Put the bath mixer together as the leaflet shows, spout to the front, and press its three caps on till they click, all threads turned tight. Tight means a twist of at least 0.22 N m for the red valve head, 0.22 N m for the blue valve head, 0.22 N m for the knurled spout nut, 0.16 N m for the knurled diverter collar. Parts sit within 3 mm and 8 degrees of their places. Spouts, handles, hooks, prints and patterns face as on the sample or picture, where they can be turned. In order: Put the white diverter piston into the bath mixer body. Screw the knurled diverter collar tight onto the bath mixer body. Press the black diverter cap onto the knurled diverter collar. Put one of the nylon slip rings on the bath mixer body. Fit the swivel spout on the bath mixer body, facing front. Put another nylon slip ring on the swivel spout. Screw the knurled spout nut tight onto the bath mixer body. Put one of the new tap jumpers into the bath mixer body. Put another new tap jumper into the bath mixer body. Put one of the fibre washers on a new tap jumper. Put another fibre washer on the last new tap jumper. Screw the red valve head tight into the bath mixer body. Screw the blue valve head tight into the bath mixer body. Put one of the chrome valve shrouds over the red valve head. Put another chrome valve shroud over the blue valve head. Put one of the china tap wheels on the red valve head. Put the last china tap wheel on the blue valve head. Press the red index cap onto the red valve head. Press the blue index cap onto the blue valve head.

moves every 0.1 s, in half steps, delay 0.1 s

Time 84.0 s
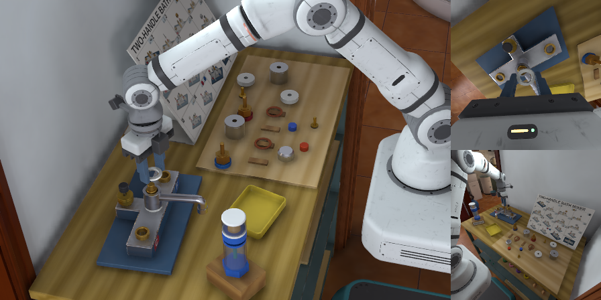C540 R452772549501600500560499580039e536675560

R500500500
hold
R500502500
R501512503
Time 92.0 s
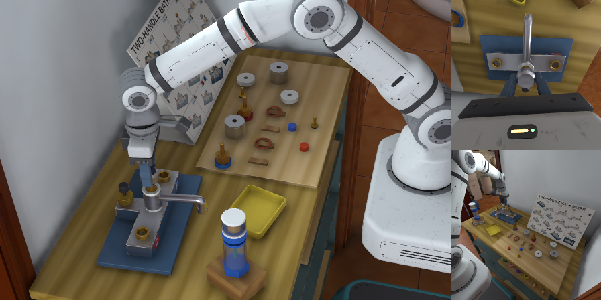C540 R451772548500600500493500400039e536676560

R502498501500500500500
R502502501
R503514499
R505526498
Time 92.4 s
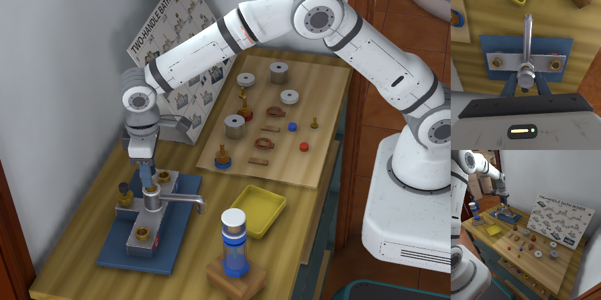C540 R451772548500600500493500400039e536676560

R503530499
R502524501
R502514501
hold
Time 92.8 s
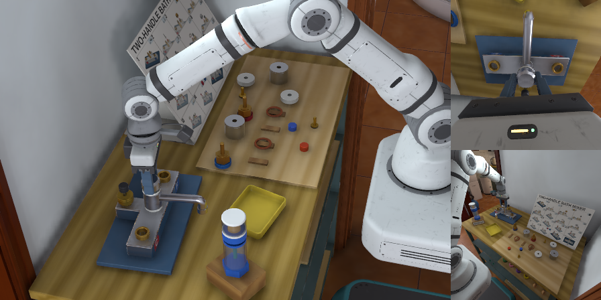C540 R451777548500600500493500400039e534677560

hold
R502506501498544499500
R502506501498586499500
R502506501498608499500
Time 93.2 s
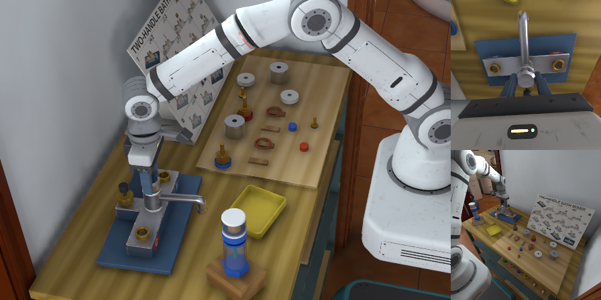C540 R451777548500600500474500404039e534677560

R502506501498610499500
R502504501498612499500
R502504501500612500500
R502504501500612500500
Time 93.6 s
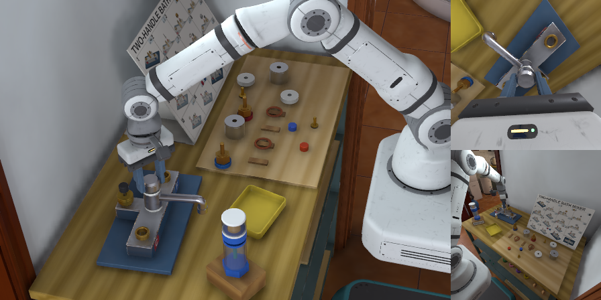C540 R451777548500600500414500449039e534678560

R502504501500612500500
R502504501500612500500
R502504501499612502500
R504504502499612502500
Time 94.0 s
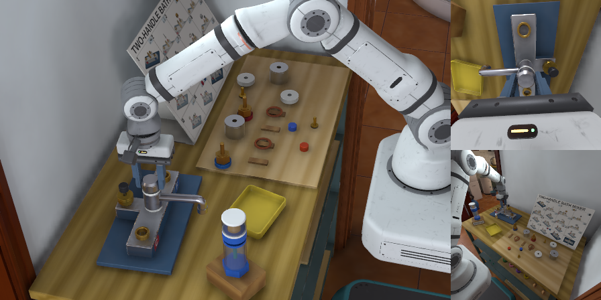C540 R451777548500600500403500525039e534678560

R504504502500610500500
R504504502500610500500
R504504502500612500500
R504504502498612499500
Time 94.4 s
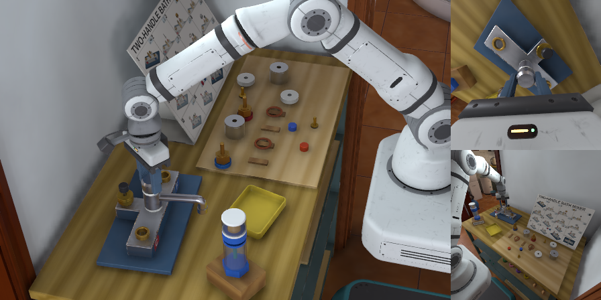C540 R451778548499600500448500586039e534677560

R504504500498612499500
R504504500498612499500
R504504500498612499500
R504504500498612499500
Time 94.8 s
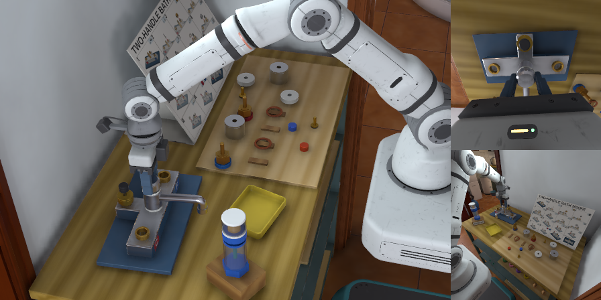C540 R451778548499600501524500597039e534677560

R504502500498610499500
R503502499497610501500
R503502499497612501500
R503502499497612501500
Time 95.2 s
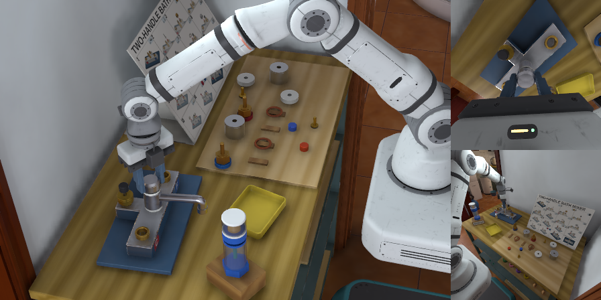C540 R451778548500600501585500552039e534678560

R503502499497612501500
R503502499499612502500
R503502499499612502500
R503502499500610500500
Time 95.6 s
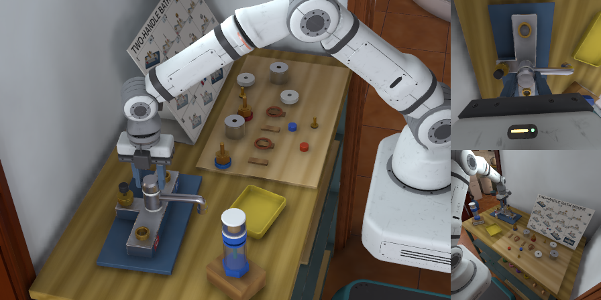C540 R451778548500600500597500476039e534678560

R503502499500610500500
R503502499500612500500
R503502499500606500500
R503502499500568500500
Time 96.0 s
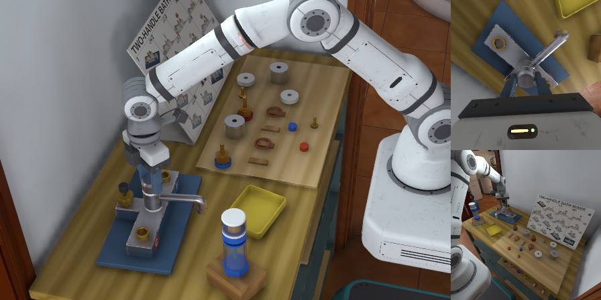C540 R451778548500600500553500415039e534678560

R502502501500528500500
hold
hold
R502502501500500500510
